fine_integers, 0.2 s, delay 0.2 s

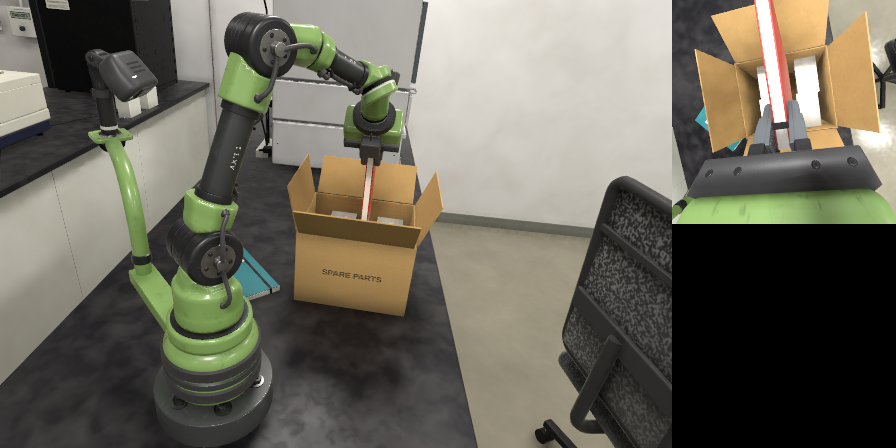R 364 71 1160, 47 40 -79, 66 -75 1, 14. Camera -195 -460 1416, 59 65 -47, 76 -64 8
36397,7110,115957,-25946,-9855,-9012,1382

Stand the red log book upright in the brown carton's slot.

36678,7166,111484,-25931,-9852,-9018,0
